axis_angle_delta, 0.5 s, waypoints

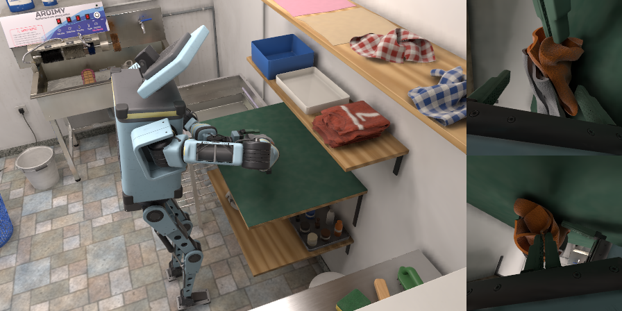R 466 -44 960, 31 76 -56, -89 3 -45, 5. L 454 35 957, 98 0 -20, -20 -1 -98, 108. Base. Camera -31 -1358 2092, 20 75 -64, 95 -30 -5

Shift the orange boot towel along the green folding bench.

right position: -0.7 -1.3 -0.8; rotation: 0.10 -0.99 0.01 8.4; gripper: 0.4
left position: 2.9 -0.1 -0.1; rotation: -0.33 0.75 -0.58 0.1
base: 0.0 0.0 0.0
